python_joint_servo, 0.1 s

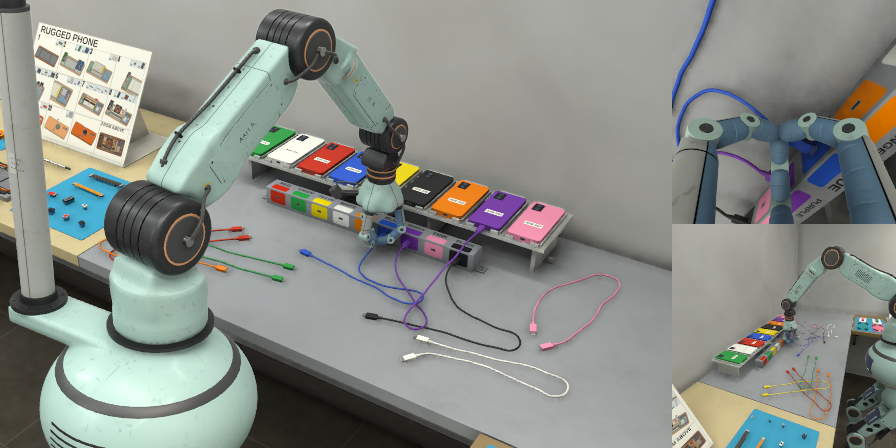R joints 10 47 88 1 42 -7, 522 -98 20, -6 0 -100, 100 -7 -6, 3, tips 0 -13 132, 7 0 133, -7 -1 133. Torso joints 282. Base. Camera -864 -771 1019, 74 41 -53, 48 -87 0
arm.servo_j([0.173, 0.813, 1.531, 0.021, 0.728, -0.117])
arm.gripper.move(0.003)
arm.move_thumb(0.000, -0.013, 0.132)
arm.move_index(0.007, 0.000, 0.133)
arm.move_middle(-0.007, -0.001, 0.133)
torso.move(0.282)
base.move(0.000, 0.000, 0.000)

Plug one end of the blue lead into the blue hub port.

arm.servo_j([0.172, 0.822, 1.504, 0.021, 0.742, -0.115])
arm.gripper.move(0.000)
arm.move_thumb(0.000, -0.011, 0.131)
arm.move_index(0.001, 0.001, 0.129)
arm.move_middle(-0.001, 0.001, 0.129)
